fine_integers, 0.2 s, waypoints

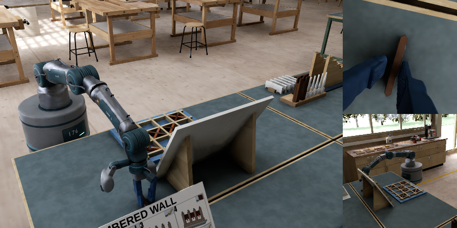R 802 -214 9, 14 -10 -99, -49 -87 2, 24. Base. Camera 1369 -839 825, -50 72 -47, 82 57 0
80199,-21409,891,29730,-7721,2418,2395,0,0,0

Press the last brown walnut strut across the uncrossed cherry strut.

80370,-21230,611,29725,-7717,2454,2395,-13,-19,-2
